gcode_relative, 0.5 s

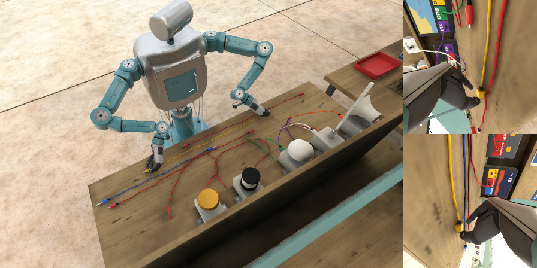R 504 -372 30, 0 -79 -62, 100 0 0, 13, tips 15 27 124, 16 66 125, 6 44 74. L 501 375 30, 0 79 -61, -100 -1 -1, 13, tips 15 -27 125, 15 -67 126, 7 -43 74. Base. Camera 1089 -295 995, -54 22 -81, 46 88 -7

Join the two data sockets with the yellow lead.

T1 G91 G1 X-0.7 Y0.0 Z-15.2 A0.0 B0.0 C0.0 S12.6
T2 G91 G1 X-0.3 Y0.2 Z-15.4 A-0.3 B0.4 C0.1 S13.2
